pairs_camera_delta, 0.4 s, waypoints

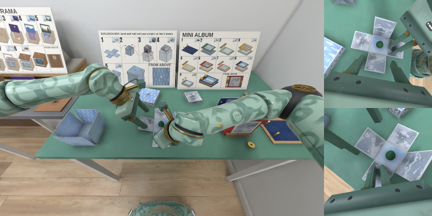R -9 109 447, -36 30 89, 72 -52 46, 14. L -70 39 449, 50 57 65, -1 75 -66, 73. Base. Head 0 49. Camera 1264, 0 -66 -75

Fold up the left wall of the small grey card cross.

R: position x=+0 y=+4 z=+5 rotation rx=-0.5 ry=+0.3 rz=-0.3 | L: position x=-43 y=+14 z=+19 rotation rx=-0.1 ry=+0.0 rz=+0.0 grip=-49 | base forward=+0 left=+0 turn_left=+0.0 | head pan=-0.1 tilt=+0.0
